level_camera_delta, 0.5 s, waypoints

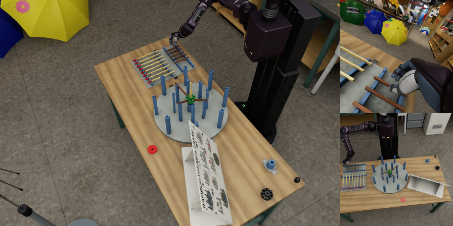R -53 1257 1502, -29 94 -17, -49 1 87, 16, tips 12 25 105, 20 53 106, 5 54 106, -8 34 56, -18 33 50. Base. Camera 1310, -5 81 59, 100 6 0

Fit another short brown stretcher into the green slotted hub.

R498536503500501500501t500500500i500500500r500500500l501500499 B500500500
